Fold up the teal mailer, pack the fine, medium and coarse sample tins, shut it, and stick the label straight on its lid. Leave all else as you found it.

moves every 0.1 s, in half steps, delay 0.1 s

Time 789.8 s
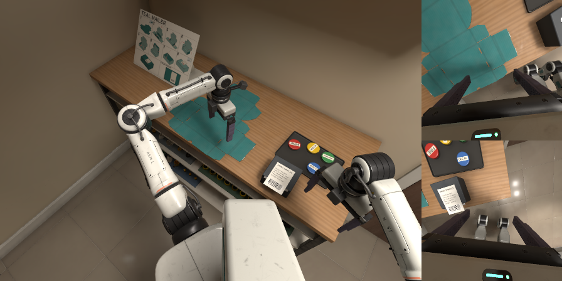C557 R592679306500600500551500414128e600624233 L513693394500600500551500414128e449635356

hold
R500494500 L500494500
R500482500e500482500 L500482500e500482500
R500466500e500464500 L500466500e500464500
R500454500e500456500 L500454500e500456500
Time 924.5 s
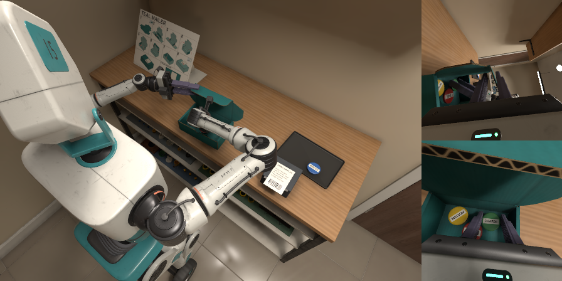C557 R512721418531581549584500446052e542644334 L491677432598501480502400504036e357684414

R500502498498500502510 L500484504494500504504
R500500498 L492486507
R500498498 L477486512502500498500
L443492516512502493500
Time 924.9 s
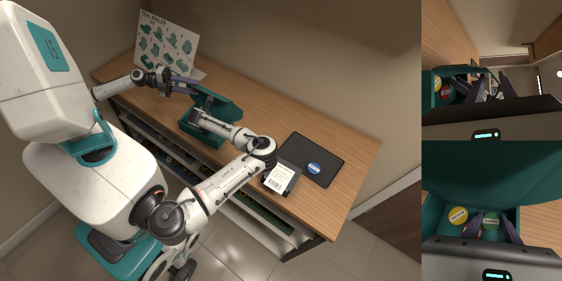C557 R512721418531582549584500446058e542644334 L488673434598502480504400506040e355681415

R500490500 L417502520521502489494
R498454498e502468496 L431504521525508490500
R498416494e505448492 L463502517530514496500e502496504
R501406490500496500500e509448481 L487498513530518502500
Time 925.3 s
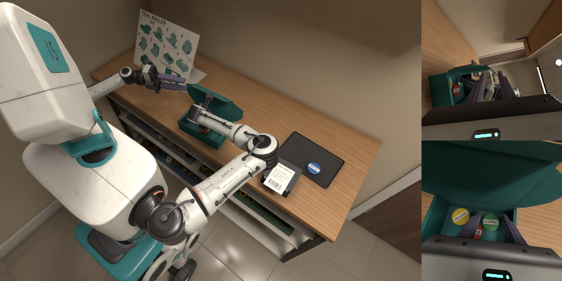C557 R512711417531582549584500447062e543638333 L475674438597501475498401487034e349682412

R507414485498492500473e516456471 L495500508530520506500
R513438481496480500500e523468458 L496504506530522506500
R517458479496470498500e532478444 L497500508530520506500
R518470475498466500500e534488436 L499502508531520508500
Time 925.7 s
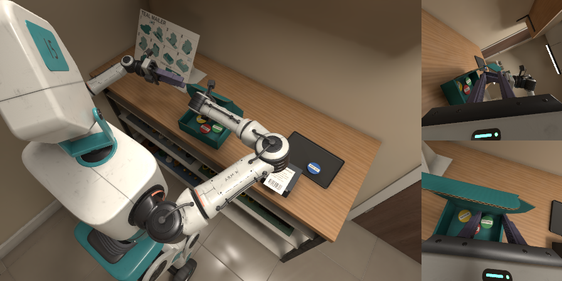C557 R514696413524583551591499459054e548630323 L474674440591512461498406465034e356678417

R520472473496464500500 L499500508531520508500
R522472472496464500500 L499500508528520506500
R522472470496464500500 L499502510528520506500
R522472470496464500500 L501502510531520508500
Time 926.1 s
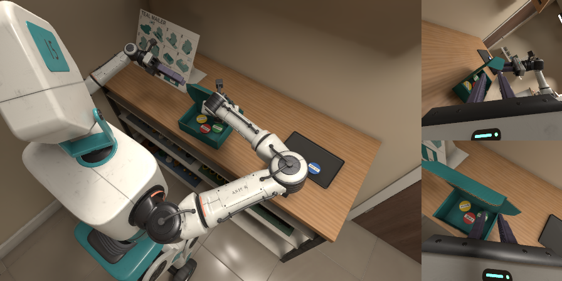C557 R519689407509584553599498486035e554629308 L473674442583527452495417445034e365673423

R522472470496464500500 L501500510531520508500
R522472470496466500500 L499500510530520506500
R522472472496464498500 L499500510530520506500
R522472472496464498500 L499500510530520506500
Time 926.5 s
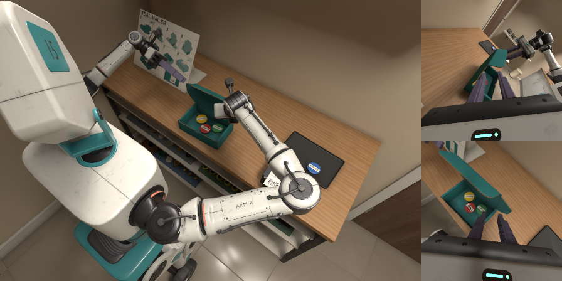C557 R524683400495585552599498513035e557630297 L473674444574543447488431428034e374666427

R520474473496464500500e504498470 L499500510531520508500
R521476479496464500500 L501502510531520508500
R523478486496464498500 L501502510528520506500
R524484496496464498500 L499502510528520506500
